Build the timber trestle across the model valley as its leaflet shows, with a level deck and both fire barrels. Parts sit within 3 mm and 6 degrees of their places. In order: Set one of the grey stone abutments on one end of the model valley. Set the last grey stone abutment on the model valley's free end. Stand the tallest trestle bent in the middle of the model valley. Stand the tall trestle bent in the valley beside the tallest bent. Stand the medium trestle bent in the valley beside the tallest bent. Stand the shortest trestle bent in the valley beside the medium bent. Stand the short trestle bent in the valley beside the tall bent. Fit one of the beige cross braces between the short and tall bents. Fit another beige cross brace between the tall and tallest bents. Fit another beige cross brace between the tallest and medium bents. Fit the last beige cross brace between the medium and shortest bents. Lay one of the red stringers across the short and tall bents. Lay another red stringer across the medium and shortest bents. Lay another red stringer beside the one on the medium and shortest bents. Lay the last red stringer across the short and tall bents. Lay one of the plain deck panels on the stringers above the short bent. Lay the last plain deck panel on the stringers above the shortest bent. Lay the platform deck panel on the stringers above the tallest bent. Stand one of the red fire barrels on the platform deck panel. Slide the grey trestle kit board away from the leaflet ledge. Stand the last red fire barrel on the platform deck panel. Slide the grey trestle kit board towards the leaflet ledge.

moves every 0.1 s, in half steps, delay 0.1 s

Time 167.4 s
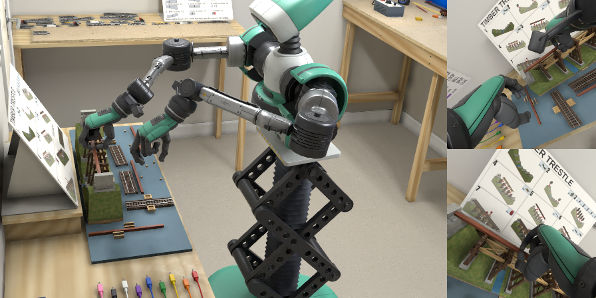C527 R415709645487599492405485473000t518536606i519555609m507545563r490543556l478542551e468665739 L461695611500600501596500530038t515480624i524427625m506427625r490460566l479461559e559654576

hold
hold
R500500500500500500500
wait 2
Rt501512494i503488492
Rt500501500i500499500
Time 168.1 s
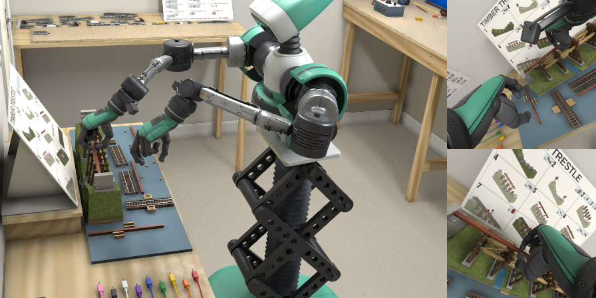C527 R415709645490599493404489473000t518536606i519555609m507545563r490543556l478542551e469665738 L460695611500600501596500530038t515480624i524427625m506427625r490460566l479461559e559654576

Rt500499500i500501500
Rt500498500i500502500
Rt500497500i500503500
Rt500496500i500503500
Rt500496500i499506499m500499504r500498504l500498503
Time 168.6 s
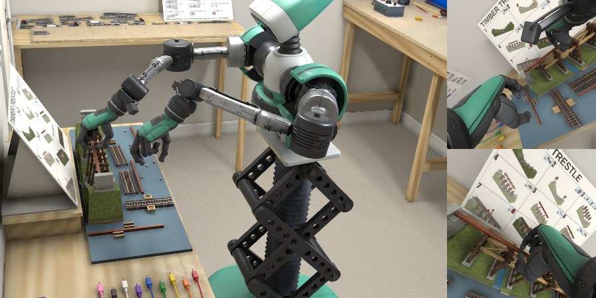C527 R415710645490599493404489473002t518534606i519557609m507545563r490543556l478542551e469665738 L460695611500600501596500530038t515480624i524427625m506427625r490460566l479461559e559654576

Rt500499500m500499506r500499504
Ri500503499r500498507l501498506
Rm500500506
R500496500m500500506r500500504
R500488500r500500502l500500502
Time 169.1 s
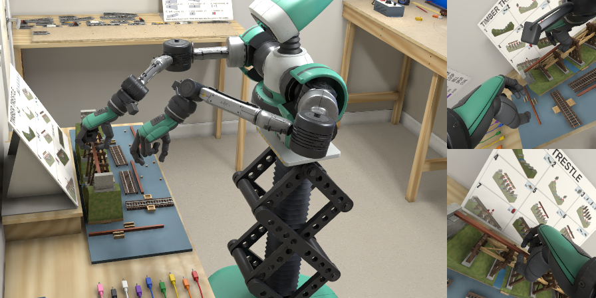C527 R415710645490599493404489473006t518532606i518562608m507544570r490541563l479539557e469665738 L460695611500600501596500530038t515480624i524427625m506427625r490460566l479461559e559654576

R502480507r500500502l500500502
R506472516
R512476537t500497500i499502500
R521488563r500499501l501500501
R527502591e492498598
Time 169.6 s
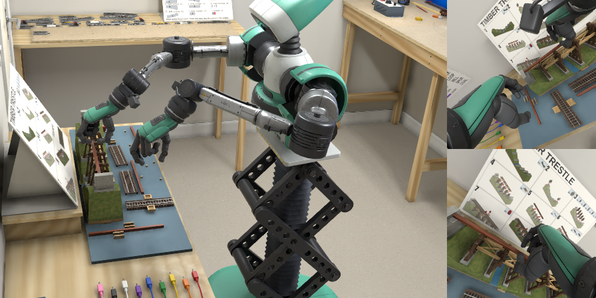C527 R417705650490599493404488473007t518531606i518563608m507544574r490541565l478539559e467663746 L460695611500600501596500530038t515480624i524427625m506427625r490460566l479461559e559654576

R534512610i500501500e499500616
R536516619499502498500e508504621
R539520622e520510623
R539522622e531508622
R539522620
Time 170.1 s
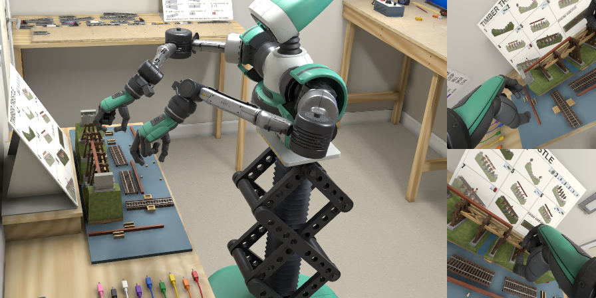C527 R425708678490599492404488474010t518529606i518564608m507544574r490540566l479539559e470664776 L460695611500600501596500530038t515480624i524427625m506427625r490460566l479461559e559654576

R537528620
R536528619501502496500
R533532620
R531536620
R528546617
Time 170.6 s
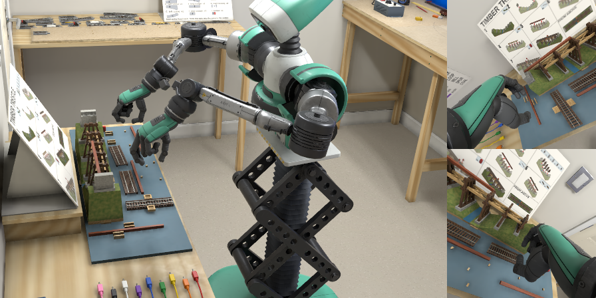C527 R434715708490599492404489475010t518529606i518564608m507544574r490540566l479539559e487667804 L460695611500600501596500530038t515480624i524427625m506427625r490460566l479461559e559655576

R521556613501500498500
R511564595
R498568570
R487564542
R482554520500502500500
